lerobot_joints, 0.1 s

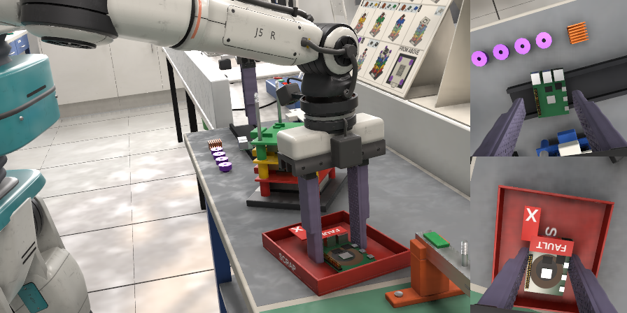R joints 84 25 -106 62 94 -71 102, 578 -200 19, 0 0 -100, 91 42 0, 55. L joints 83 57 -92 100 85 -82 49, 464 302 83, 1 -1 -100, -10 99 -1, 66. Torso joints 381. Base. Camera 510 -901 379, -7 95 -30, 99 4 -11
{"right_j1.pos": 84.4, "right_j2.pos": 25.0, "right_j3.pos": -106.0, "right_j4.pos": 61.7, "right_j5.pos": 94.4, "right_j6.pos": -71.3, "right_j7.pos": 101.9, "right_grip.pos": 43, "left_j1.pos": 82.9, "left_j2.pos": 57.4, "left_j3.pos": -92.1, "left_j4.pos": 100.1, "left_j5.pos": 84.8, "left_j6.pos": -82.3, "left_j7.pos": 48.9, "left_grip.pos": 51, "t1.pos": 380.5, "forward.pos": 0.0, "left.pos": 0.0, "turn_left.pos": 0.0}

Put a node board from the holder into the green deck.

{"right_j1.pos": 84.3, "right_j2.pos": 25.0, "right_j3.pos": -106.0, "right_j4.pos": 61.9, "right_j5.pos": 94.2, "right_j6.pos": -71.2, "right_j7.pos": 102.0, "right_grip.pos": 35, "left_j1.pos": 82.9, "left_j2.pos": 57.4, "left_j3.pos": -92.1, "left_j4.pos": 100.1, "left_j5.pos": 84.8, "left_j6.pos": -82.3, "left_j7.pos": 48.9, "left_grip.pos": 51, "t1.pos": 380.6, "forward.pos": 0.0, "left.pos": 0.0, "turn_left.pos": 0.0}
